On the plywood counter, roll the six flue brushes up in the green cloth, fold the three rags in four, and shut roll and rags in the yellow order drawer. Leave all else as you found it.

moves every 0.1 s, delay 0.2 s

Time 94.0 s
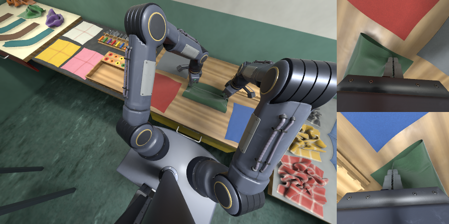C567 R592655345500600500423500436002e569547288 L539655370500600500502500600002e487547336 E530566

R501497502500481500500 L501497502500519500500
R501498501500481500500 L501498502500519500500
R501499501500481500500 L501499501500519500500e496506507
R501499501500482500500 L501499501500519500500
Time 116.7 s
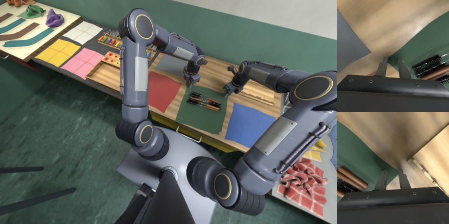C567 R596659352500600500590500543027e594556287 L537659372500600500549500413027e478555345 E530566

R496502497500500500497 L502500496
R496502497 L502500496
R496502497499500500497 L501500496500500500497
R496502497 L501500496
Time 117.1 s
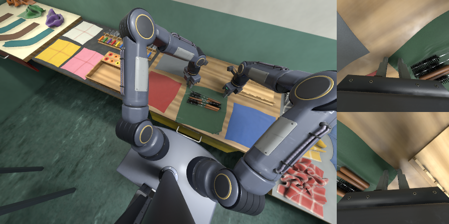C567 R595659352500600501590500543022e594556287 L537659370500600500549500413024e479555345 E530566

R496502497500500500497 L501500496500500500497
L501500497
R498502498500500500497 L501500498500500499497
hold
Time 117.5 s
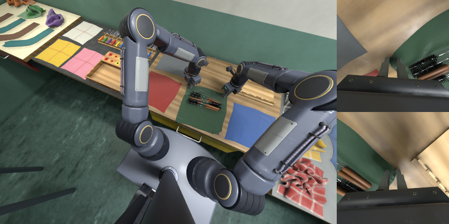C567 R594659351500600500590500543016e593555287 L538659369500600500549500413018e479555344 E530566

R500502499500500500497 L500500499500500500497
hold
R500502499500500500497 L500500499500500500497
hold
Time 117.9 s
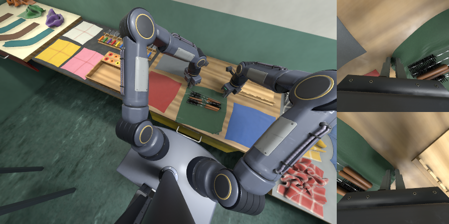C567 R594659351500600500590500543010e593555287 L538659369500600500549500413012e479555344 E530566

R500502498500500500497 L500500500500500500497
hold
hold
hold
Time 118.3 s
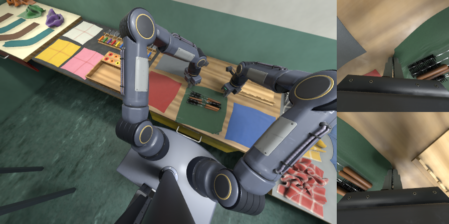C567 R594659351500600500590500543002e593555287 L538659369500600500549500413002e479555345 E530566

R501500499 L500499501500500500497
R501498500500500500504 L501498503
R502497502 L503496505
R502495503 L504495506501500500504
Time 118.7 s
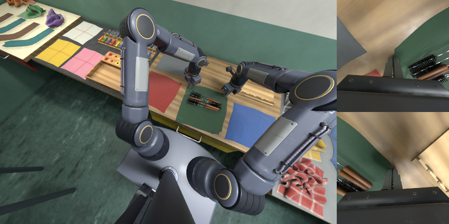C567 R594659351500600500590500543002e593555286 L538659370500600500549500413002e479555345 E530566

R502496503500502500500 L504496508501502500500
R502497504500503500500 L504497510500505500500
R503498505500503500500 L505498511500506500500
R503498505500504500500 L505499511500506500500
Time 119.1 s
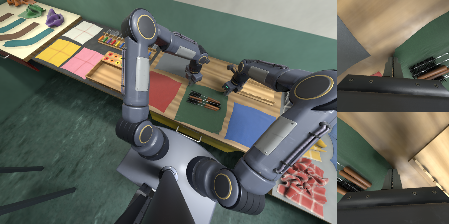C567 R595658353500600500591500541002e593556287 L540658373500600500546500411002e480556346 E530566

R503499504500504500500 L506499511500506500500e502511508
R502499504500503500500 L505499511501505499500
R502499504500503500500 L504500510501505499500
R502499503500503500500 L504499509500504500500
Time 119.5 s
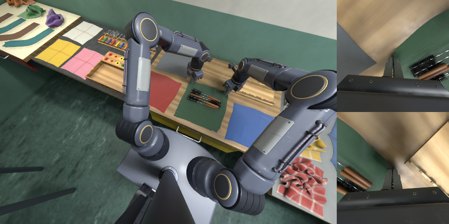C567 R596657355500600500593500537002e593557288 L542658378500600500539500408002e481560348 E530566

R501499502 L504499507500503500500
R501499502500501500500 L503499504500503500500
hold
L500499500
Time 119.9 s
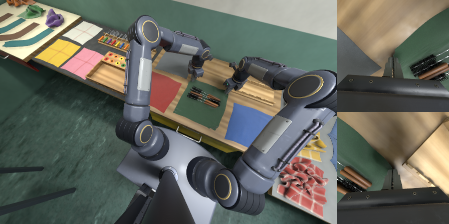C567 R597657357500600500594500534002e593558289 L544658381500600500534500406002e482562349 E530566

hold
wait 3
R500497498500498500500 L500496499500502500500
R499494498500495500500 L499493498500505500500
R499491497500492500500 L499490497500508500500
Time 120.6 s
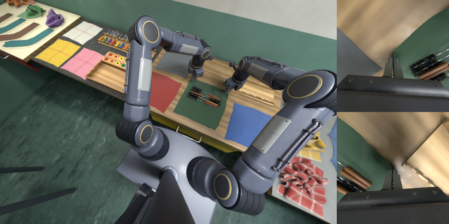C567 R597657357500600500594500534002e593558289 L544657382500600500533500406002e482562349 E530566

R498489496500490500500 L498489496500510500500
R497487495500488500500 L497487494500513500500
R496486493500486500500 L496486492500514500500
R496487492500484500500 L496487491500516500500
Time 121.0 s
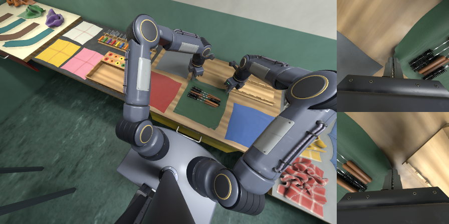C567 R596654356500600500589500545002e593556287 L543653381500600500521500402002e480560348 E530566

R496490491500483500500 L496490491500517500500
R496492491500482500500 L496492491500518500500
R496493490500482500500 L495493491500518500500
R495493489500483500500 L494493489500518500500
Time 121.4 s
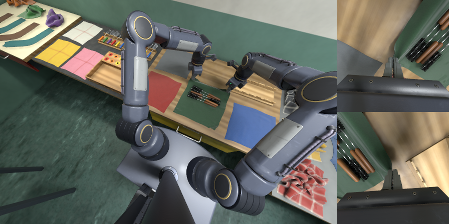C567 R595649353500600500576500565002e595553283 L542649377500600500498500400002e476558347 E530566

R494494488500483500500 L494493488500518500500
R494494488500482500500 L494494487500518500500
R494496487500482500500 L494496488500517500500
R494497487500483500500 L494497488500517500500
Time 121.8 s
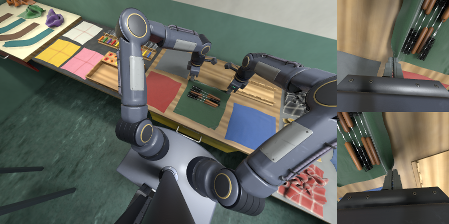C567 R593646348500600500557500582002e596550279 L540646373500600500471500404002e473555345 E530566

R494498487500482500500 L493498488500518500500
R495498488500482500500 L494499488501517500500e492500500
R495499488500482500500 L494499488501518500500
R494500487500483500500 L494500487500518501500
